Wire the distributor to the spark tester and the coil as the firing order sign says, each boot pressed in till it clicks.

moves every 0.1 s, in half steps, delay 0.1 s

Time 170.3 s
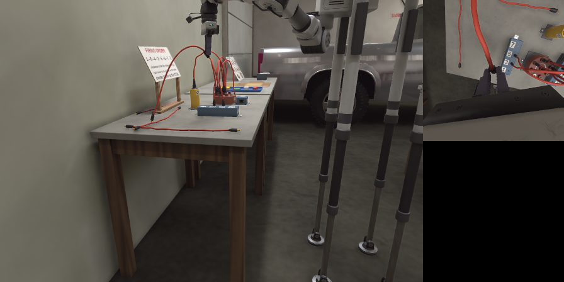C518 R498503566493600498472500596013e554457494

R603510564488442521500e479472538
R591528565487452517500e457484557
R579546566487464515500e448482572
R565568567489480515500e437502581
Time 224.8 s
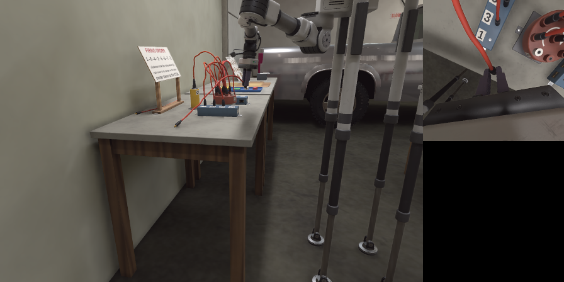C518 R540542596482598492459500591013e538463510

R450490602477512558500e453474693
R449506586482514553500e477476663
R457516569485514543500e490492630
R468522546490510529500e497502590
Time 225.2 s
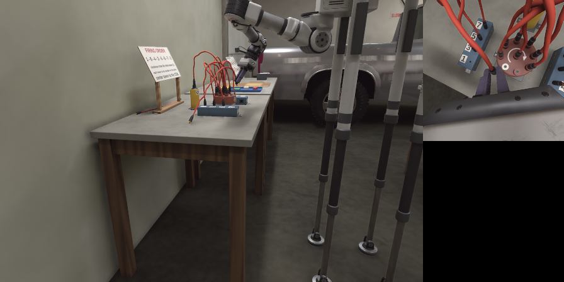C518 R531540615445581481467499594013e526460547

R478522526495506518500
R489516511
R496512504
R500506500498500500500
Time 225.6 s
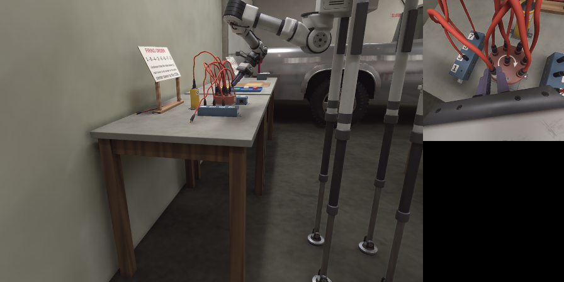C518 R527544620436574481471499596013e526461560

hold
R500500498
hold
hold
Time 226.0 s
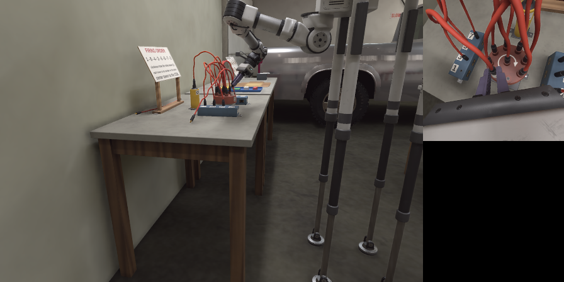C518 R527544620436574480471500596013e525462560

hold
R498508498
R498516496
R498520496
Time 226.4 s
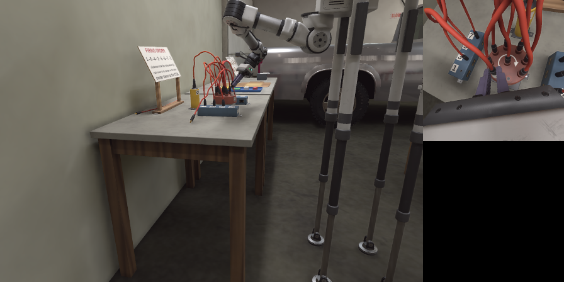C518 R527545620436574480471500596013e525462560

R500520498
R500518500
R500516500
R500516500
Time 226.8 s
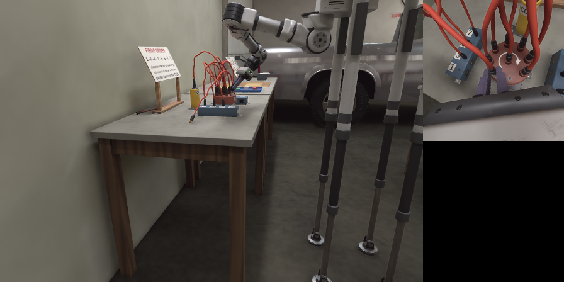C518 R527549619436574480471500596013e524465561

R500518500
R500516500
hold
hold
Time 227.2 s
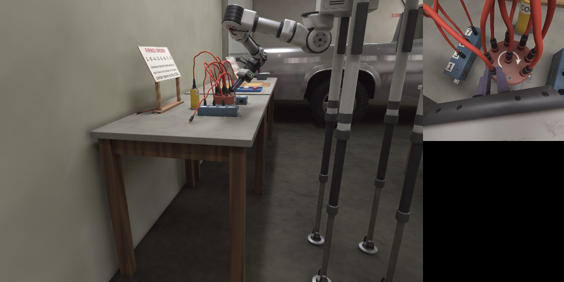C518 R527551619435573480471500596013e524467562

R498520500e498504500
R498528500500500494500e496512498
R496534498e496514498
R496536498
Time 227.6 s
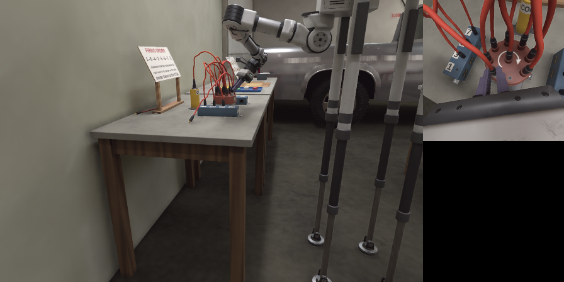C518 R527552619434573480471500596013e524467563

R496532498
R496528498
R498518500
R500508500500500496500
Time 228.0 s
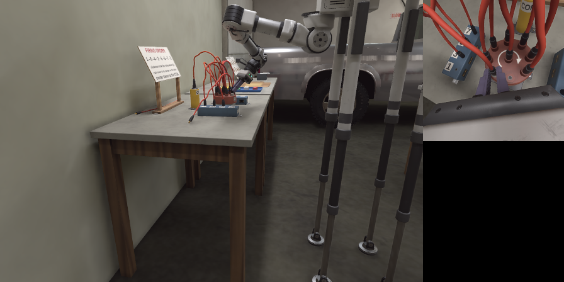C518 R527552619434573480471500596013e524467563

R500502500
R500500500
R500498500
hold
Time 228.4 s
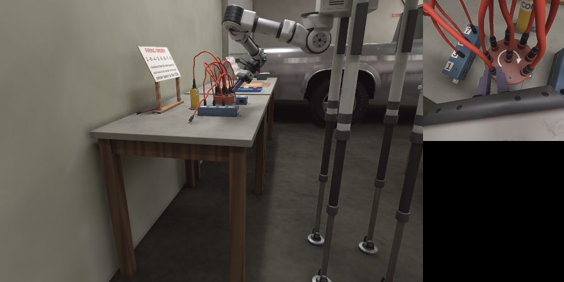C518 R527552619435574480471500596013e524467562

hold
hold
hold
R500498500500500502511
hold
